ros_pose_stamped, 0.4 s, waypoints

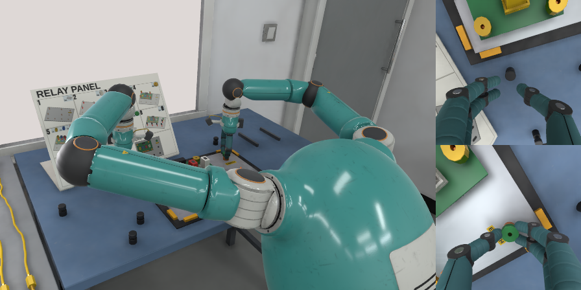R 500 -46 36, 0 0 -100, 84 -54 0, 17, tips 0 -17 145, 12 18 146, -12 16 146. L 505 328 62, 1 -1 -100, -94 33 -1, 24, tips 0 22 146, 12 -20 146, -12 -20 147. Base. Camera -335 650 623, 70 -55 -46, -58 -81 8
right_pose: {position: {x: 0.4997, y: -0.0461, z: 0.0363}, orientation: {x: -0.877, y: -0.480, z: 0.000, w: 0.002}}
right_gripper: {position: 0.0170}
right_thumb: {thumb_x: 0.0000, thumb_y: -0.0171, thumb_z: 0.1451}
right_index: {index_x: 0.0115, index_y: 0.0176, index_z: 0.1458}
right_middle: {middle_x: -0.0115, middle_y: 0.0164, middle_z: 0.1457}
left_pose: {position: {x: 0.5051, y: 0.3277, z: 0.0617}, orientation: {x: -0.578, y: 0.816, z: -0.005, w: 0.002}}
left_gripper: {position: 0.0245}
left_thumb: {thumb_x: 0.0000, thumb_y: 0.0215, thumb_z: 0.1457}
left_index: {index_x: 0.0115, index_y: -0.0200, index_z: 0.1463}
left_middle: {middle_x: -0.0115, middle_y: -0.0201, middle_z: 0.1470}
base: {forward: 0.0000, left: 0.0000, turn_left: 0.000}

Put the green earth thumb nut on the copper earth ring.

right_pose: {position: {x: 0.5022, y: -0.0447, z: 0.0367}, orientation: {x: -0.994, y: -0.112, z: -0.001, w: 0.004}}
right_gripper: {position: 0.0026}
right_thumb: {thumb_x: 0.0000, thumb_y: -0.0055, thumb_z: 0.1406}
right_index: {index_x: 0.0115, index_y: 0.0082, index_z: 0.1428}
right_middle: {middle_x: -0.0115, middle_y: 0.0085, middle_z: 0.1432}
left_pose: {position: {x: 0.5055, y: 0.3277, z: 0.0617}, orientation: {x: -0.579, y: 0.815, z: -0.005, w: 0.003}}
left_gripper: {position: 0.0244}
left_index: {index_x: 0.0115, index_y: -0.0202, index_z: 0.1462}
left_middle: {middle_x: -0.0115, middle_y: -0.0200, middle_z: 0.1470}
base: {forward: -0.0002, left: -0.0002, turn_left: 0.000}
